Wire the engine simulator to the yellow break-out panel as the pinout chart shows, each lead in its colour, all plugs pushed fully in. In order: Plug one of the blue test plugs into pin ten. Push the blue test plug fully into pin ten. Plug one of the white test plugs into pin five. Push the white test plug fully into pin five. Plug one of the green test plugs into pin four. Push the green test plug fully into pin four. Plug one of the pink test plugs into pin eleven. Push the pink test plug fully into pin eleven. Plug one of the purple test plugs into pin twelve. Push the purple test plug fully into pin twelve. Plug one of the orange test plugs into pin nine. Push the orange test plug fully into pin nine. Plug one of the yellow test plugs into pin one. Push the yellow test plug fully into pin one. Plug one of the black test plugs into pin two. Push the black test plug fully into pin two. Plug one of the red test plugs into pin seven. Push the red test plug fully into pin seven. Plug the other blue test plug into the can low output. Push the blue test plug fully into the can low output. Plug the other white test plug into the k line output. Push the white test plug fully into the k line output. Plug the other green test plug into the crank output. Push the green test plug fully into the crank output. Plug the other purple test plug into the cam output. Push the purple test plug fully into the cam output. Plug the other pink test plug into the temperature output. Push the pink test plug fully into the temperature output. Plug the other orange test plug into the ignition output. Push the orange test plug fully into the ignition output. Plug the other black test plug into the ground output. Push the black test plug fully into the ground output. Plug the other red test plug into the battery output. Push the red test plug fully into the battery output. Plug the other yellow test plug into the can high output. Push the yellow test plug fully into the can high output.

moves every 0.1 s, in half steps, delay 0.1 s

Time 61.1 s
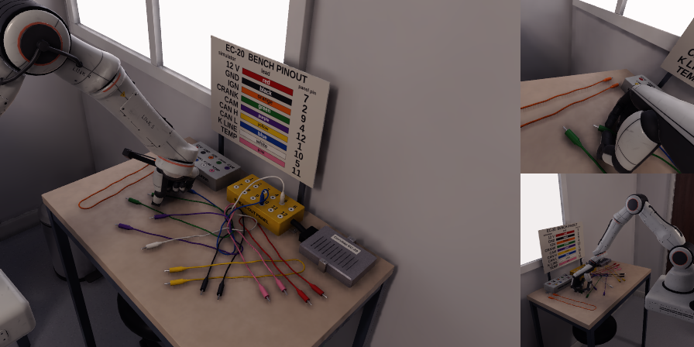C534 R439693496469595504511500599000t525553653i526579655m509561603r486557592l470556582e415554414

Rt503522488m500500495r500500496l501501496
Rt503524488i504478487m500500495r500500496l501501496
Rm500500495r500501496
Ri504478487m500500496r500501496l500501497
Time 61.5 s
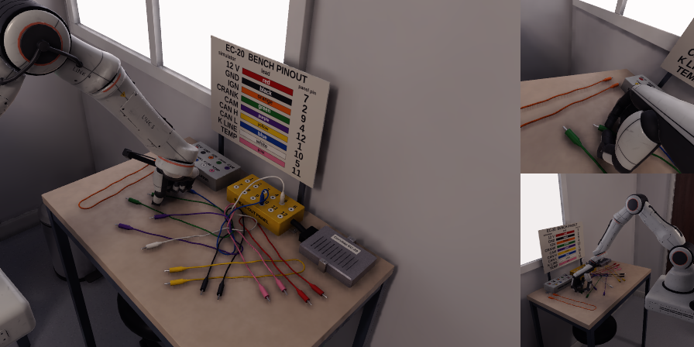C534 R439693496469595504511499599000t525554653i527578656m509561597r486557586l470557578e415554414

Rt503523487m500500496r500501496l500501497
Rm500500496r500501496l500501497
R498502498
Ri504478486m500502498r499502498l500501498
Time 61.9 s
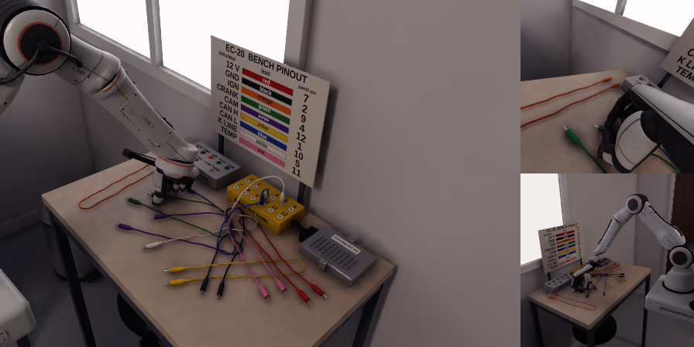C534 R439693496469595504511499599000t525554653i527578656m509561592r486558582l470558574e415554414

hold
R498500498m500502498r499502498
R500494498
R502486498502500498500
